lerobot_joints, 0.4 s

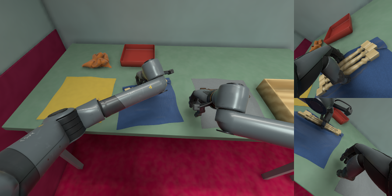R joints 27 85 -49 141 34 -62 73, 480 -206 63, 0 1 -100, 100 7 0, 32, tips 17 23 123, 26 71 125, 6 71 125, -15 71 121. L joints 55 17 -58 76 17 -87 84, 667 3 19, 2 0 -100, -92 -39 -1, 55, tips 17 -11 124, 27 -82 124, 6 -83 124, -16 -82 121. Torso joints 584. Base. Head 0 49. Camera 128 0 537, 66 0 -75, 0 -100 0
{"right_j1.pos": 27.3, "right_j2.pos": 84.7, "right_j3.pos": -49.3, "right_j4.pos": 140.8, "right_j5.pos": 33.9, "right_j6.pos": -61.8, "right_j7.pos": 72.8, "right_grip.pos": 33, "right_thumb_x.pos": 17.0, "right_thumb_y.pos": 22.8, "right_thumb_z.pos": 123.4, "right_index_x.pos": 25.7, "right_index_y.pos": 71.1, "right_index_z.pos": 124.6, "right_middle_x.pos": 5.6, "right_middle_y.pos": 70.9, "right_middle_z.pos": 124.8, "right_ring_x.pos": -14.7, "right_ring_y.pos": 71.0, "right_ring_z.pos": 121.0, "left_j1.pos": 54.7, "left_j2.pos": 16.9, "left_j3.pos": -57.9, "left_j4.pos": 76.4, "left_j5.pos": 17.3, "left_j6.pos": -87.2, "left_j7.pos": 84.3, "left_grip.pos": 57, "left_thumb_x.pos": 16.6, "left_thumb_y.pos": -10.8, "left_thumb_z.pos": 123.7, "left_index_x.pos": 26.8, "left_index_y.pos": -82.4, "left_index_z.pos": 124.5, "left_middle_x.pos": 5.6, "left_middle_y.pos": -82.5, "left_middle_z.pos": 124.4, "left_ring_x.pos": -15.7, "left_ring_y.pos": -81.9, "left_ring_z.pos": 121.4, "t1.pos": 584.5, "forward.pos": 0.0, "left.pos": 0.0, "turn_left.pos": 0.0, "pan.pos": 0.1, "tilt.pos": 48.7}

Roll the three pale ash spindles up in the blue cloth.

{"right_j1.pos": 27.3, "right_j2.pos": 84.7, "right_j3.pos": -49.3, "right_j4.pos": 140.8, "right_j5.pos": 33.9, "right_j6.pos": -61.8, "right_j7.pos": 72.8, "right_grip.pos": 33, "right_thumb_x.pos": 17.1, "right_thumb_y.pos": 22.7, "right_thumb_z.pos": 123.5, "right_index_x.pos": 25.3, "right_index_y.pos": 71.2, "right_index_z.pos": 124.6, "right_middle_x.pos": 5.6, "right_middle_y.pos": 70.8, "right_middle_z.pos": 124.8, "right_ring_x.pos": -14.9, "right_ring_y.pos": 71.1, "right_ring_z.pos": 121.0, "left_j1.pos": 54.9, "left_j2.pos": 16.9, "left_j3.pos": -57.7, "left_j4.pos": 76.8, "left_j5.pos": 17.3, "left_j6.pos": -87.7, "left_j7.pos": 84.2, "left_grip.pos": 42, "left_thumb_x.pos": 17.6, "left_thumb_y.pos": -24.4, "left_thumb_z.pos": 122.5, "left_index_x.pos": 25.8, "left_index_y.pos": -74.8, "left_index_z.pos": 123.8, "left_middle_x.pos": 5.6, "left_middle_y.pos": -78.9, "left_middle_z.pos": 123.8, "left_ring_x.pos": -15.7, "left_ring_y.pos": -79.8, "left_ring_z.pos": 121.3, "t1.pos": 584.5, "forward.pos": 0.0, "left.pos": 0.0, "turn_left.pos": 0.0, "pan.pos": 0.2, "tilt.pos": 48.6}
